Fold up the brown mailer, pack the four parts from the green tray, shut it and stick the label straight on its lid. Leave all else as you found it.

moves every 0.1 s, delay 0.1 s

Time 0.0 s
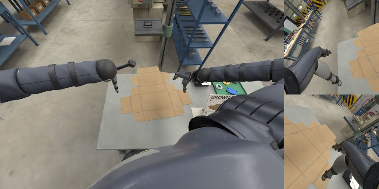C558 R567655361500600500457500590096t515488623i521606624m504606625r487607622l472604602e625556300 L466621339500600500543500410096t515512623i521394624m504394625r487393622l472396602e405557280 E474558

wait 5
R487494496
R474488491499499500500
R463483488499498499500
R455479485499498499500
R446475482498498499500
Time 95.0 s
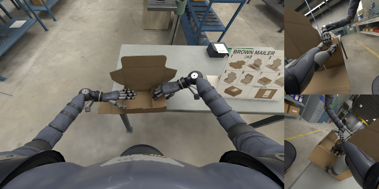C558 R532652331467594494407466484056t516515624i521585625m504587625r488585622l473584609e602616270 L476658323558580483419553476048t569412587i534354593m505344599r477352594l450376582e404620255 E500559

Rt500505500m500496500l500497500 L500500501500500500500
Rt500505500i500494500l500497500 Lt500504503
Rt500505500m500497500r500499500 Ll500500501
Rt500506499l500498500 Ll501499499
Ri500494500 L500503500t501502501
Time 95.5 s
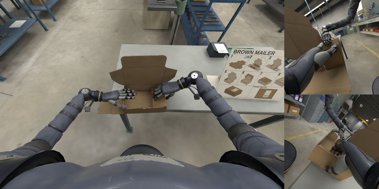C558 R533652331467594494407466484052t516516624i521584625m504583625r488583622l473580609e602616270 L476657323558580484419554476050t568414588i534354593m505344599r477352594l450377582e404620255 E500559

hold
R499501500501500497500 L500505499
R499503499501500493500 L500506498t502502501
R499504499502500490500 L500508498498500501500t502502501l499499498
R499504499502500489500t500506500i499495500m500498500r500499500l500499500 L501510498t501502501
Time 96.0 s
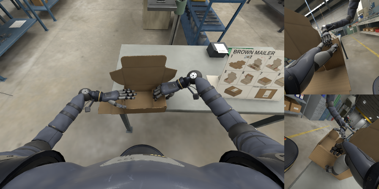C558 R533652331475597496405475484048t515518624i521581625m504582625r488583622l473579609e602615271 L476658323558580484419554476049t569413586i534354593m505344599r477352594l451376582e404620255 E500559

R500505499502500490500t500506500l500498500 Lt500501502
R501506500501500491500t501506500i500496500m500497500l500498500 L500509498
R501505501501500492500i500496500l500497500
R501505501501500492500t501506499i500495499m500497499r500499500 Ll499501500
R501505501501500493500t501507499i500494500m500497500l500497500
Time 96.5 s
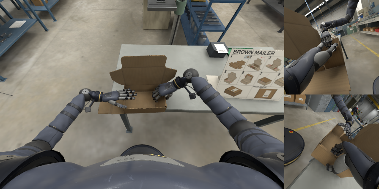C558 R534654331492600499402492484039t516523624i521576625m504578625r488582622l473576609e603614273 L476658323558580484419554477048t569412586i534354593m505344599r477352594l451375580e404621255 E500559

R502505501501500495500t501507499i500494500m500497500 Ll499501500
R502504501501500495500t500507499i500494500m500497500r500499500l500498500 Ll499502500
R502504501501500495500t500509498i500494499m500496499r500498500l500497500 Lt499503504l499502500
R502504501500500496500t500509498i500493498m500496499l500497500 Ll498502500
R502504501500500497500t501509498i500493499m500496500r500498500l500497500 Ll498501499
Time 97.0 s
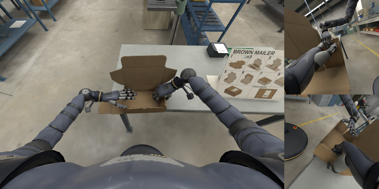C558 R535656331501600500401501484027t516530623i521570625m504573624r488580622l473572609e603613275 L476658323558580484419554477048t569412586i534354593m505344599r477352594l451375581e404621255 E500559

R502503502500500498500t501509498i500493499m500497500r500498500 Ll499501498
R503504502500500498500t501509498i500492499r500498500 Ll499500498
R504505501500500498500t501511497i499489498m500497499r500498500l500498500
R504505501500500498500t501511497i499488498m500496499r500497500 Ll500501501
R504505502500500498500t501512496i499487497 Lt500505506l501502504
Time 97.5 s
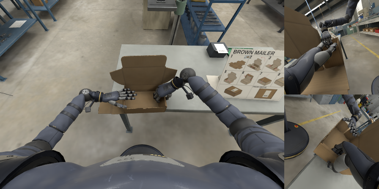C558 R536656331504600501401504483023t516532623i521571625m504570624r488577622l473569609e603613275 L476659322558580483419553475046t568411585i534354593m505344599r477352594l449376579e404621255 E500559

Rt501513496r500497499 Ll502501504
Ri500486497m500496499r500497499 Lt501506506l502501504
Rt501514496i500486497m500496499 Ll501501502
R503504502t501515495i500485497r500498500
R503503501t501516495m500495499r500498500
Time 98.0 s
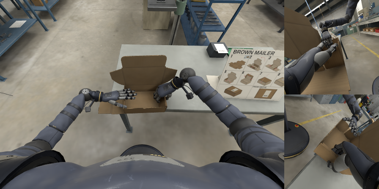C558 R536656331504600501401504483022t516533623i521571625m504570624r488573621l473569609e603612275 L476658323558580484419554476048t569413587i534354593m505344599r477352594l452375581e404620255 E500559

R503502501t501517494i499484496 Ll499501501
R503501502i499483495r500498500 Ll499500500
Rt502518493i499482495m500494498r500498500
Rt502519493r500498500 Ll499501501
R503500502t502520492i499482495m500493498r500498500 Ll499502503
Rt502521492i499481495r500497500 Ll499503503
Rt503524490i500478494m500491497l500497500
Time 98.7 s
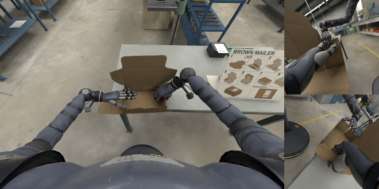C558 R536656331505600501401505483021t516534623i520571625m504569624r488569621l473569609e603612275 L476658323558580484419554476048t569412587i534354593m505344599r477352594l451375580e404620255 E500559

R502500502 Lt500504504l499503503
Rr500497500
Lt500504503
Ll499501500
Rt502524490r500497499 Ll499501500
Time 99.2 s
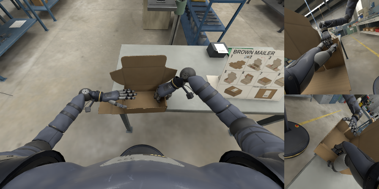C558 R536656331505600501401505484020t516534623i522570625m504569624r488566621l473566609e603612275 L476658323558580485419554477048t568413587i534354593m505344599r477352594l451377583e404620255 E500559

Lt500503503l499501499
Lt502504503l499501498
R503500501 Ll498500497
R502499501t502525489i498478493m501491497l500499500 Ll499500497
Rt502523490m501494499r500499500l500498500 Ll498498497
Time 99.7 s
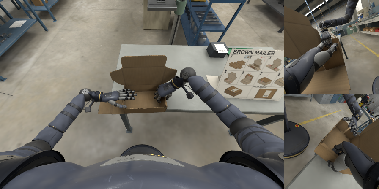C558 R537656331505600501401505484007t515539621i521561624m504562622r488564620l473566609e603612275 L476659322558580483419553476048t568412585i534354593m505344599r477352594l450377580e404621255 E500559

Rl500497500 Lt501505505l499498497
Rm500498500 Ll500501502
Rt504520492m500497500r500499500l500498500 Ll500502504
Rt504521491i500486495 Lt499504505l500503505
Ri500485495m500496499l500498500 Lt499504506
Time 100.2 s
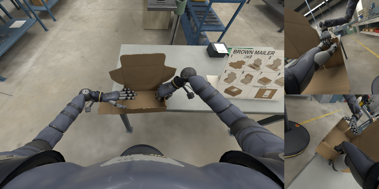C558 R537656331505600501401506484005t515540622i520560623m504559623r488563620l473562609e603612275 L476659322558580483419553476048t569412585i534354593m505344599r477352594l450375579e404620255 E500559

Rt504522491r500499500 Ll500502503
Ri500484494m500495498l499498500 Lt499504506l500502503
R498499501t504523490 Ll500502503
Ri500484494m500494498r500499500l500498500 Lt500505505l500502504
Ri500483494
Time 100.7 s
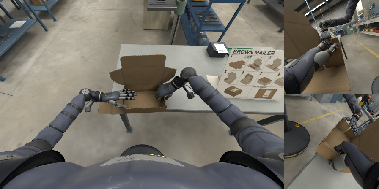C558 R537656331505600501401506484004t515540622i520560624m504559623r488562620l472560609e603612275 L476658322558580483419553476047t568412587i534354593m505344599r477352594l451377582e404620255 E500559

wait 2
R498499501t505524489m500493497r500499500 Lt501504504l499502502
Rt503517493i500488496m500495498 Ll499501501
Rt501505498i500497499m500499499r499500500 Lt501504503
Rt500499500i500501500m500501500r500502500l500501500
Rt500498500i500502500m500503500r500503500l500503500 Ll499501500
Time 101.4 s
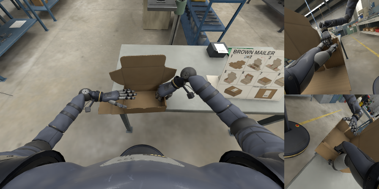C558 R537655331505600501402505484006t515539623i520560625m504559623r488560620l473559609e603612275 L476658323558580484419554476048t568412587i534354593m505344599r477352594l451376582e404620255 E500559

Rt500498500i500504500m500504500r501504500l500504500
Rt500496500i500504500m500505500r500505500l500506500 Ll499502502
Rt500489500i500507500m500507501r500507501l500508500 Lt501504504
Rt500489501i501505501r499504501l500508500
Ri501503500m500504501r499502501l500506500 Ll499501500
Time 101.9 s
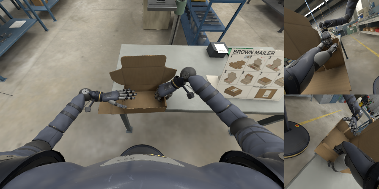C558 R537655331505600501402505483022t515530623i520567625m504566624r488568621l473567609e603612275 L476658323558580484419554477049t569413587i534354593m505344599r477352594l451376582e404620255 E500559

Ri501501500m500502501r500501501 Lt501503503l499501500
Ll499501500
Ri500501500 Ll499501500
R500497500 Ll499501499
R500485500 Lt500503503l499500498
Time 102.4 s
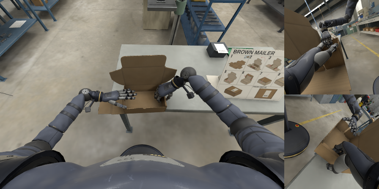C558 R537655331505600501402505483030t514524624i521569625m504569625r488570622l473572609e603612275 L476658323558580485419554477049t570413587i534354593m505344599r477352594l451376582e404620255 E500559

R500473501 Ll498500497
R500465501 Ll498500497
R502465501499502502500 L500509498t500503503l498500497
R508474501499506506500 Ll499499497
R513487501499508509500 Ll499499497
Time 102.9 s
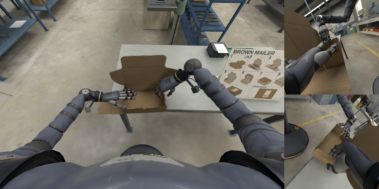C558 R538639331503600501401503486030t514524624i521569625m504569625r488570622l473572609e607608277 L476658322558580484419554477048t569412586i534354593m505344599r477352594l450375580e404621255 E500559

R513502500499507509500 Ll499499497
R509512500499505507500 Ll499500497
R504514501499503503500 Lt501504504l499500497
R500511502 Ll499500497
R500511501m500501501 Ll500500498
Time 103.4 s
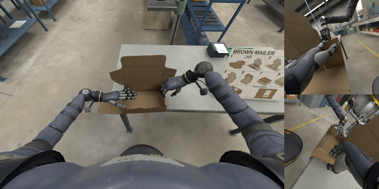C558 R542641331491600500401491496029t514524624i521569625m504568624r488570622l473572609e610609270 L476658322558580484419554476047t569412586i534354593m505344599r477352594l450374578e404621255 E500559

R501513501 Ll500500498
R501513501m500503502 Lt501505504l500500498
Ri500502501 Ll500500498
Rm500504503 Ll500500498
Ri500503502m500505504 Lt502505504l500500498
